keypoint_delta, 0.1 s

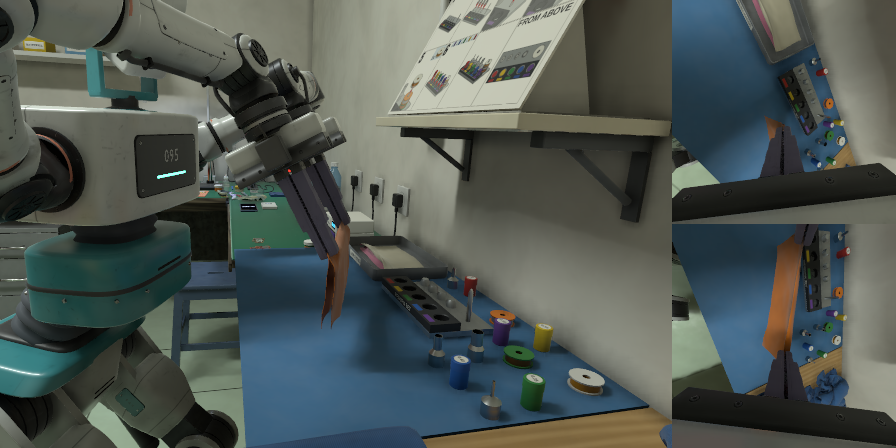R -6 158 570, 47 88 -5, 88 -47 -10, 2. L 16 158 763, 46 88 -5, 88 -47 -11, 2. Base. Camera 326, 1 21 98, 100 -4 0

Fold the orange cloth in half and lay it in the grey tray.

R500500500496502501504498500 L500500501505498499497502500 B500500525
